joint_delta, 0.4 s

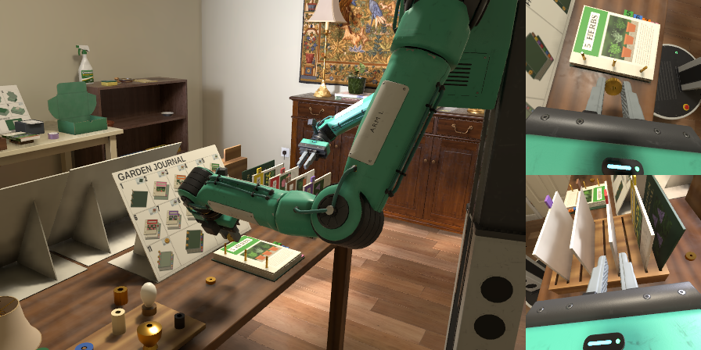R joints 4 58 -28 59 -43 75 -121, 446 -514 157, 25 85 -47, 96 -27 1, 17. L joints 16 20 -30 83 64 -80 97, 501 102 125, -14 -61 -78, -97 23 -1, 24. Torso joints 882. Base. Camera 131 1123 612, 26 -92 -29, -96 -28 3

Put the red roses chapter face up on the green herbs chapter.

R503487494509491482505500 L500500500500500500500477 B500500500
